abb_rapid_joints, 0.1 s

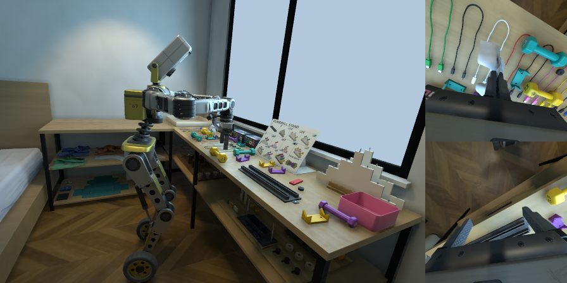R joints 88 61 -86 109 -90 92 -132, 420 -271 184, 0 0 -100, 0 100 0, 110. L joints 78 68 -78 90 -94 91 -129, 453 406 159, 0 0 -100, -50 87 0, 3. Torso joints 411. Base. Camera 221 -1311 471, 13 96 -25, 99 -11 8
T_ROB_R: MoveAbsJ [88.1,60.6,-86.2,108.8,-90.1,92.3,-131.9], vmax, fine, tool0;
T_ROB_R: g_MoveTo 110.0;
T_ROB_L: MoveAbsJ [78.5,68.2,-78.1,89.6,-94.2,91.1,-129.3], vmax, fine, tool0;
T_ROB_L: g_MoveTo 2.7;
Set_torso [411.0];
Set_base [0.0,0.0,0.0];

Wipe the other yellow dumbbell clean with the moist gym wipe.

T_ROB_L: MoveAbsJ [78.0,70.5,-77.3,82.6,-94.5,90.9,-133.6], vmax, fine, tool0;
T_ROB_L: g_MoveTo 5.4;
